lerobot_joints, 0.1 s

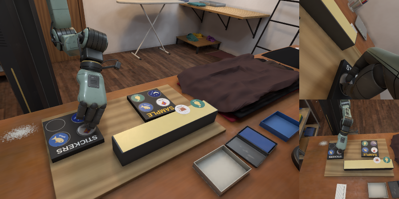R joints 54 -1 111 -26 -77 6, 275 -433 52, -33 -13 -93, 36 -93 1, 0, tips 21 49 146, 22 73 148, 8 52 79, -14 50 71. Torso joints 635. Base. Camera 430 -871 457, 7 81 -58, 100 -5 6
{"j1.pos": 54.5, "j2.pos": -1.4, "j3.pos": 111.2, "j4.pos": -26.2, "j5.pos": -76.5, "j6.pos": 5.9, "grip.pos": 0, "thumb_x.pos": 21.0, "thumb_y.pos": 48.6, "thumb_z.pos": 145.7, "index_x.pos": 21.8, "index_y.pos": 72.6, "index_z.pos": 148.0, "middle_x.pos": 8.3, "middle_y.pos": 51.7, "middle_z.pos": 79.0, "ring_x.pos": -13.5, "ring_y.pos": 49.8, "ring_z.pos": 70.9, "t1.pos": 635.2, "forward.pos": 0.0, "left.pos": 0.0, "turn_left.pos": 0.0}

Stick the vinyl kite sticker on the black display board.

{"j1.pos": 54.4, "j2.pos": -2.0, "j3.pos": 111.8, "j4.pos": -26.2, "j5.pos": -76.8, "j6.pos": 5.9, "grip.pos": 0, "thumb_x.pos": 19.9, "thumb_y.pos": 47.1, "thumb_z.pos": 147.2, "index_x.pos": 20.8, "index_y.pos": 74.2, "index_z.pos": 149.0, "middle_x.pos": 8.3, "middle_y.pos": 53.2, "middle_z.pos": 76.6, "ring_x.pos": -13.5, "ring_y.pos": 50.4, "ring_z.pos": 68.8, "t1.pos": 635.1, "forward.pos": 0.0, "left.pos": 0.0, "turn_left.pos": 0.0}
